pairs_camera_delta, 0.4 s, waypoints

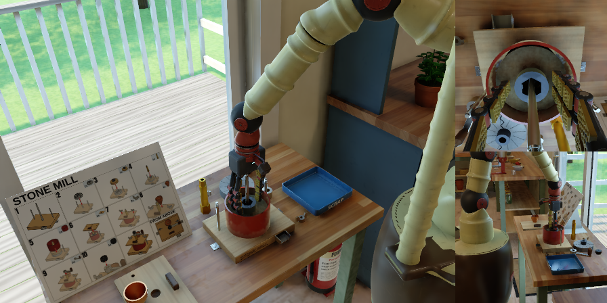R 58 143 1163, 4 83 56, -82 34 -45, 67. Camera 892, -5 -82 -56

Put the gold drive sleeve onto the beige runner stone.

position x=-7 y=-100 z=-69 rotation rx=-0.1 ry=+0.0 rz=+0.0 grip=+1
